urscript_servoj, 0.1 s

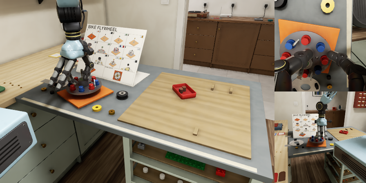R joints 20 37 32 118 -32 35 -124, 624 58 112, -1 1 -100, -93 37 1, 30, tips 0 -28 175, 30 124 158, 0 25 178, -30 121 161. Torso joints 549. Camera -69 -413 474, 84 25 -48, 28 -96 -2
servoj([0.3496, 0.6381, 0.5540, 2.0584, -0.5663, 0.6090, -2.1615])
rq_move(205)
set_thumb([0.000, -0.028, 0.175])
set_index([0.030, 0.124, 0.158])
set_middle([0.000, 0.025, 0.178])
set_ring([-0.030, 0.121, 0.161])
set_torso([0.549])

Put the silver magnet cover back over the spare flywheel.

servoj([0.2890, 0.5986, 0.4856, 2.0351, -0.4490, 0.6209, -1.8833])
rq_move(204)
set_middle([0.000, 0.026, 0.178])
set_ring([-0.030, 0.124, 0.158])
